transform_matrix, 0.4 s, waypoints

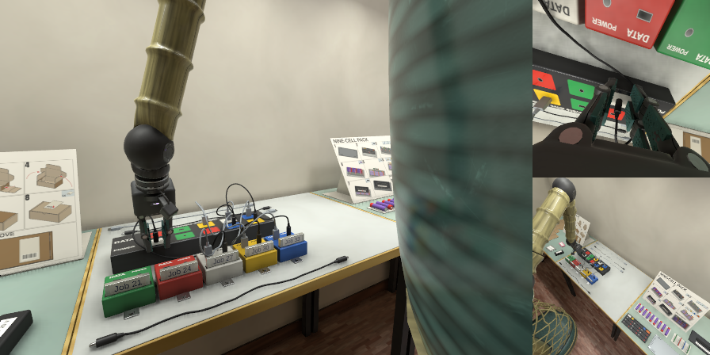R 712 -67 847, 33 -12 -94, 35 94 0, 26. Base. Camera 153 178 1096, 65 -74 -20, -75 -66 -2
matrix: -0.878 0.345 0.332 0.712 0.323 0.938 -0.123 -0.067 -0.354 -0.001 -0.935 0.847; gripper: 0.026
base: 0.000 0.000 0.000

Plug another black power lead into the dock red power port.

matrix: -0.722 0.636 0.273 0.699 0.595 0.772 -0.225 -0.043 -0.354 0.000 -0.935 0.953; gripper: 0.030
